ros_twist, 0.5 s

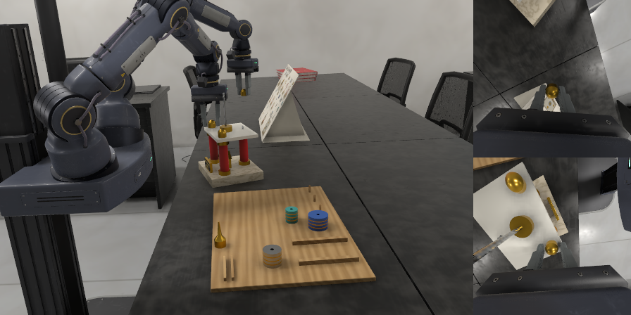R 355 211 166, 0 0 -100, -100 5 0, 33. L 463 450 222, 0 0 -100, -85 52 0, 25. Base. Camera 481 -1149 483, -4 95 -31, 100 2 -6

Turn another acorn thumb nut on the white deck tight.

right_twist: {linear: {x: 0.002, y: 0.000, z: 0.000}, angular: {x: 0.00, y: 0.00, z: 2.08}}
right_gripper: {position: 0.033}
left_twist: {linear: {x: 0.000, y: 0.000, z: 0.000}, angular: {x: 0.00, y: 0.00, z: 0.00}}
left_gripper: {position: 0.019}
cmd_vel: {linear: {x: 0.000, y: 0.000}, angular: {z: 0.000}}
